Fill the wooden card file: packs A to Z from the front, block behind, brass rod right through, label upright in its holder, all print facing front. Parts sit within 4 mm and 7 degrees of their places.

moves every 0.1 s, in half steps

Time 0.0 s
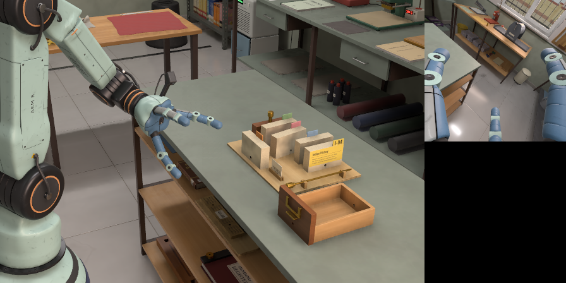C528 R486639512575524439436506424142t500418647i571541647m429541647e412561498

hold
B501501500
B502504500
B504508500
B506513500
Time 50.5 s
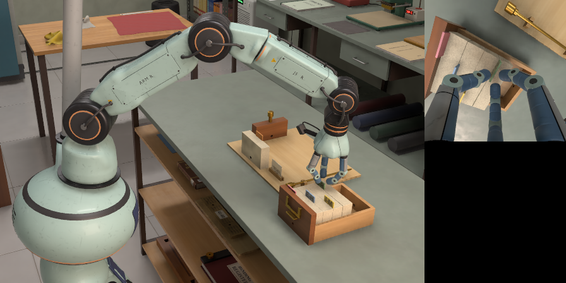C528 R572695569493599512592502540017t500483646i514508646m486508646e497600572

R485446529497464492500t500499500
R481466538495450491500
R479486543494442489500
R476496544494442489500
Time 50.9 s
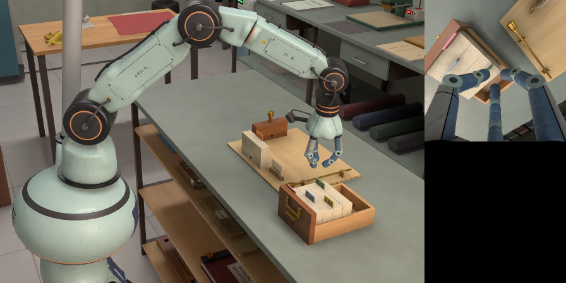C528 R569688577498600507572497569020t500482646i515509647m484509647e491591577

R476498544494440489500
R476498546494440489500
R476498544494440489500
R476498544493438491500
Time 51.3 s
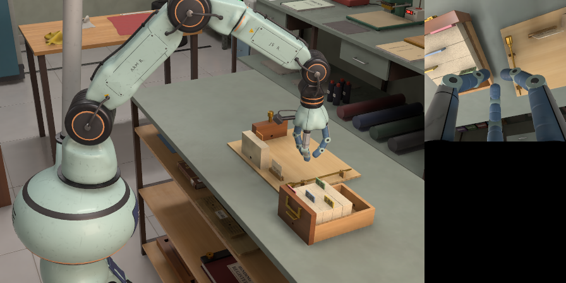C528 R564687586504600503534496594020t500482646i515509647m484509647e484585582

R476500544493440491500
R476500544495440491500
R476498544494440493500
R476498544492440494500
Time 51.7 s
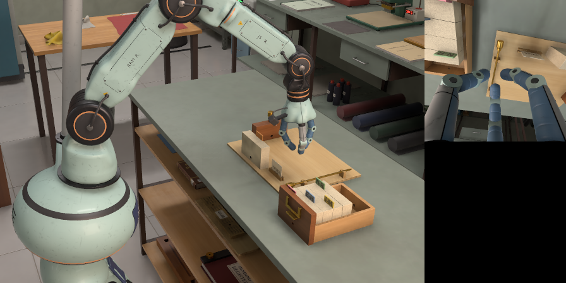C528 R558687596510599501488500599020t500482646i515509647m484509647e478581586

R476500544492440494500
R476500544492438494500
R476498544492438494500
R476498544492440494500
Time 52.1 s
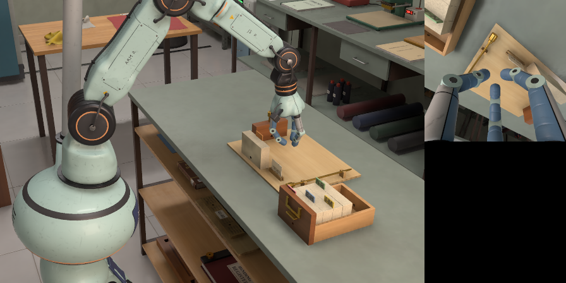C528 R554687606515599500445508583020t500482646i515509647m484509647e474578589

R476500544491440496500
R478498545490440498500
R476500544490440498500
R476500546490440498500
